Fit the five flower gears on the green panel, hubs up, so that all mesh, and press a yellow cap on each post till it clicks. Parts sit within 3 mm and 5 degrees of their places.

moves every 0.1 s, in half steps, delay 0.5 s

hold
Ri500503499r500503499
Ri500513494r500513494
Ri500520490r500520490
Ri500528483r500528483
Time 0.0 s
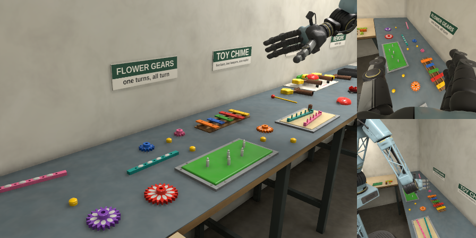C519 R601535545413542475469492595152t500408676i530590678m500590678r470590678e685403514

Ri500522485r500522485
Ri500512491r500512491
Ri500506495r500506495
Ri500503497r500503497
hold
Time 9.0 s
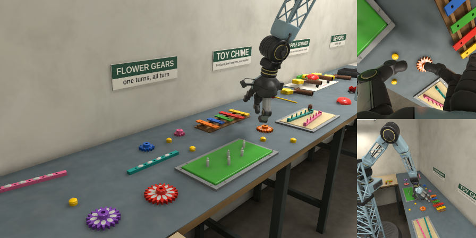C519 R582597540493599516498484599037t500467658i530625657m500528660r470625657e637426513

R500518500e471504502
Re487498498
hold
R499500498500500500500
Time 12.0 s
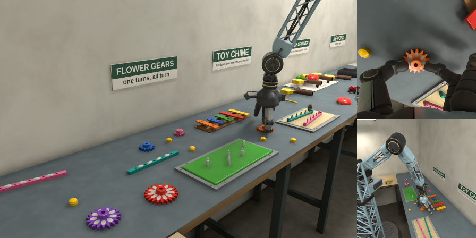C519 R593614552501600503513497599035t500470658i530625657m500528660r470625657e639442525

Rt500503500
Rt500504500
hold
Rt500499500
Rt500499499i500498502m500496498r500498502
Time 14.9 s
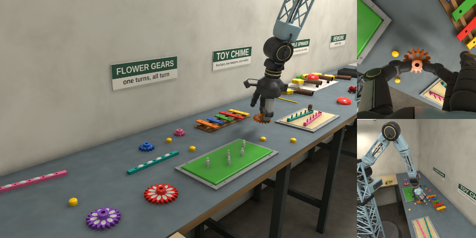C519 R585598538493598516508484598023t500477658i530610668m500523660r470610668e625421506

R480496463507496505500e535516522
R468498440509492509500e529524528
R455500415507490510500e517532532
R448500403497490504500e481520515
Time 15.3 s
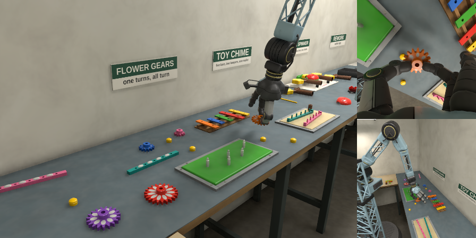C519 R582597531490597521506480598023t500477658i530610668m500523660r470610668e627421506

R447504406486490494500e438498486
R445506409479490486500e421492474
R446506411478490484500e420496473
R449504414479490482500e419498471
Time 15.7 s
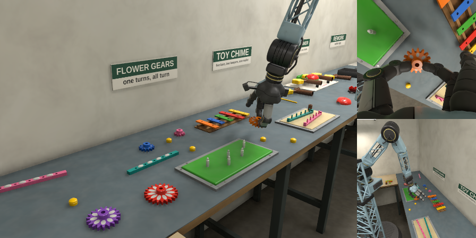C519 R577597523485595526504474597023t500477658i530610668m500523660r470610668e633424511

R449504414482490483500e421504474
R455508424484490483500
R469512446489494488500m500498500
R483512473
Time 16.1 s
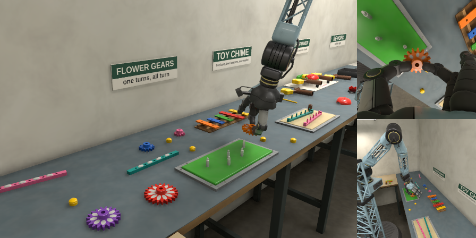C519 R566597502487598517496482598023t500477658i530610668m500523660r470610668e621426510

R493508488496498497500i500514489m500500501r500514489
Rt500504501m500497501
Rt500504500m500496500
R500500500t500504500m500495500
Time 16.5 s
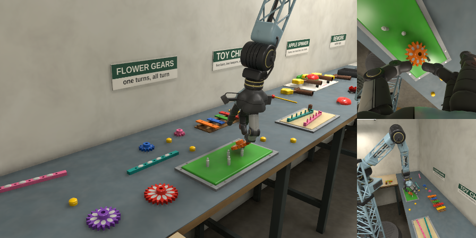C519 R557599486498600506488494599021t500478657i530610668m500522659r470610668e607428506

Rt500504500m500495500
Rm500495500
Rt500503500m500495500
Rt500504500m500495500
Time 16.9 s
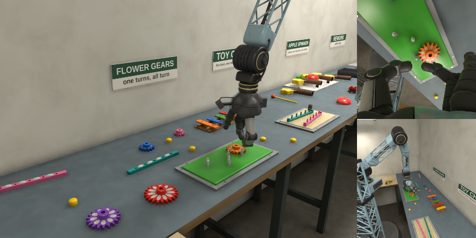C519 R555600483500600503487497599019t500479658i530620661m500521660r470620661e606430507

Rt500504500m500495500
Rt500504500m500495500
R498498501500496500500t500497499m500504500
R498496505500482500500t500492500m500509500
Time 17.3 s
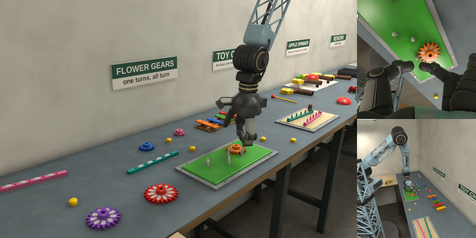C519 R555600483500600503487497599009t500483658i530624657m500515660r470624657e606430507

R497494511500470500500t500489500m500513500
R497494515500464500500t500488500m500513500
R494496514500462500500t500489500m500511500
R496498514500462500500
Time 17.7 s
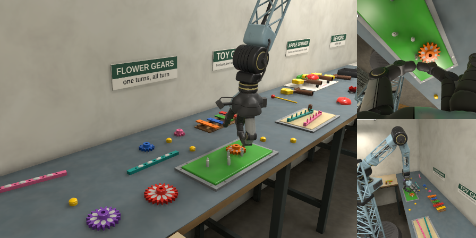C519 R555600483500600503487497599000t500487658i530624657m500509660r470624657e606430507

R496500514500460500500
R497500515500462500500
R494500514500462500500
R494500514500462500500
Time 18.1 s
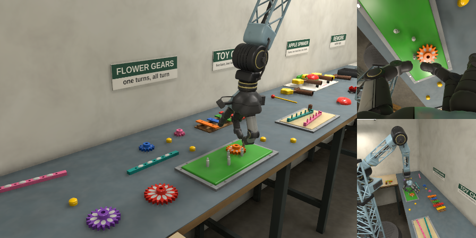C519 R555599485499600503470497595020t500477658i530624657m500521660r470624657e608430508

R494502514500462500500
R496504514500462500500
R496506514500462500500
R496510514500462500500e513522520
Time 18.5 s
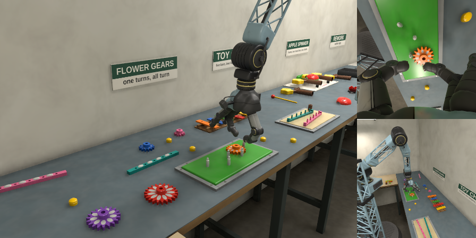C519 R554599488498600503446497584034t500470658i530624657m500528660r470624657e611431510

R496518514500466500500
R497530511500476500500
R497534504500488500500
R499524498
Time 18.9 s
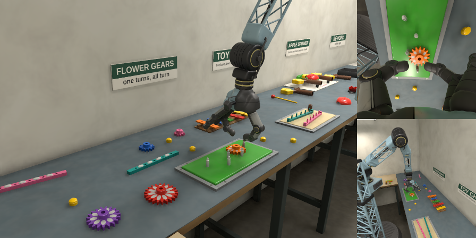C519 R553599491498600502425497566035t500470658i530624657m500528660r470624657e613433513

hold
hold
hold
hold
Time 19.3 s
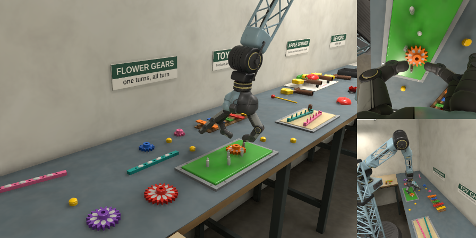C519 R552603493497600501412497547035t500470658i530624657m500528660r470624657e615438517

R499502503
R500506504
R498510505
R499512503
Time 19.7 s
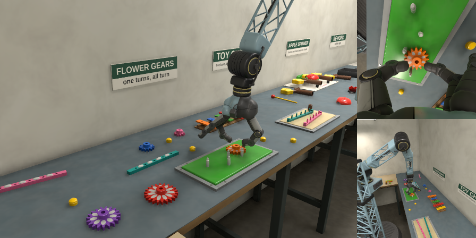C519 R552606493497600501411497546035t500470658i530624657m500528660r470624657e613441518

R498512501
R499512498
R499512498
R502512499
R502512499
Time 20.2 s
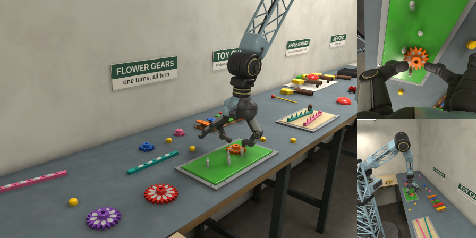C519 R552607494497600501411497546035t500470658i530624657m500528660r470624657e613442518

R500512500
R500498500
Rt500499501
Rt500499501
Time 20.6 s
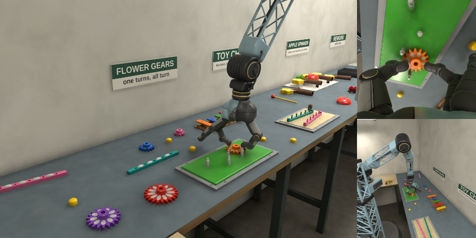C519 R551610494497600501411497546035t500470658i530624657m500528660r470624657e611444519

hold
hold
R500500500
Rt500503500m500498500
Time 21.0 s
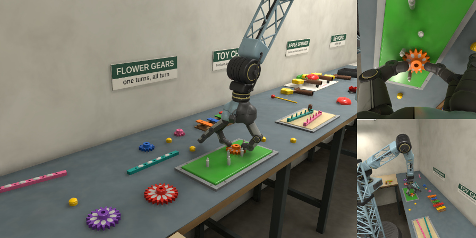C519 R551611494498600501411497546034t500470657i530624657m500528660r470624657e611444519

Rt500506500m500495500
hold
Rm500495500
Rt500503500m500495500
Rm500495500
Rt500503500m500501500
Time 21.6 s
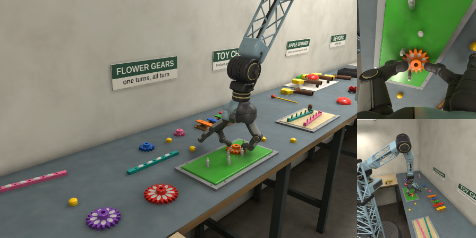C519 R552610494497600501411497546033t500471658i530624657m500527660r470624657e611444519

Rt500500499i500499501m500498499r500499501
Ri500494505r500494505
Rt500500499i500493506m500495498r500493506
Ri500492506m500496499r500492506
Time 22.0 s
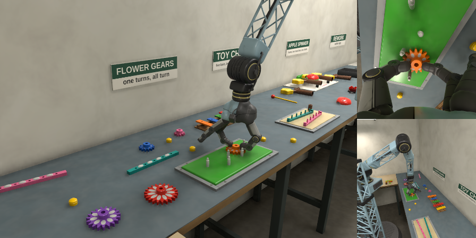C519 R551610494497600501411497546024t500475658i530624657m500522660r470624657e611444519

Ri500493506r500493506
Rt500502499i500494505r500494505
Ri500495503r500495503
Ri500499500r500499500
Ri500500499r500500499
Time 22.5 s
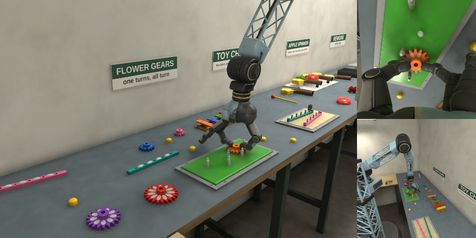C519 R551610494497600501411497546022t500475658i530619662m500520660r470619662e611444519

R500480500i500499500r500499500
R500456500
R506440481500494500500
R517446455500488500500
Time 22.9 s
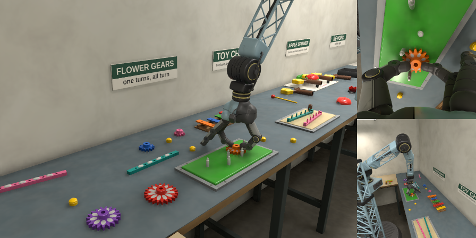C519 R551610494497600501411497546022t500475657i530611668m500520660r470611668e611444519

R520470444500486500500
R517494450500488500500
R509508470500492500500
R504506486
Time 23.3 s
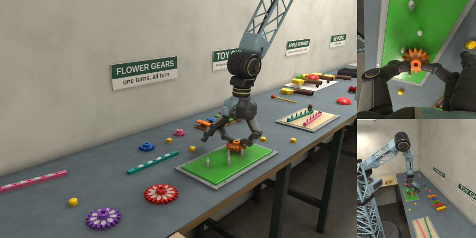C519 R552605494497600501411497546022t500475657i530610667m500520660r470610667e613441518

hold
hold
hold
R500502500
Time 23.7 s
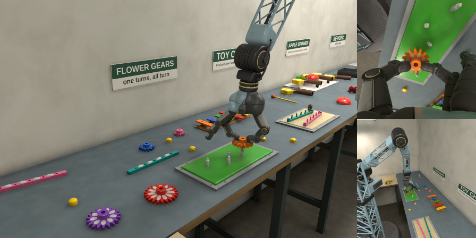C519 R555600484497600502407496537022t500475657i530610667m500520660r470610667e612433512

R499504503
R497508506
R497510506e501514511
R499512503
R500512500
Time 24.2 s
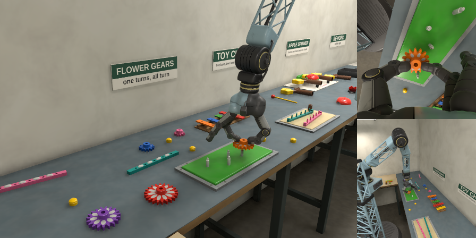C519 R555601483497600502407496537022t500475657i530610667m500520660r470610667e612434512

R499512498
R499512498
R502512499
R502512499
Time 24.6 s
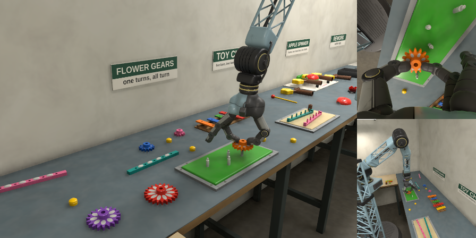C519 R555602484497600501407496537022t500475657i530610667m500520660r470610667e612435514

R500512500
R500512500
R500510500
R500510500
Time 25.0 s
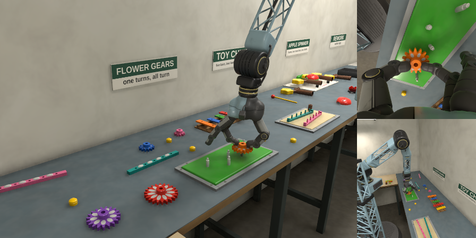C519 R555604484497600501407496537022t500475657i530610667m500520660r470610667e611437515

R500512500
R500514500
R502512499
R502508499
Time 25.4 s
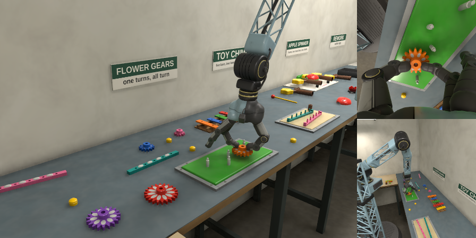C519 R555607484497600501407496537022t500475657i530610667m500520660r470610667e609440516

hold
hold
R500498500t500501500m500497498
Rm500498499
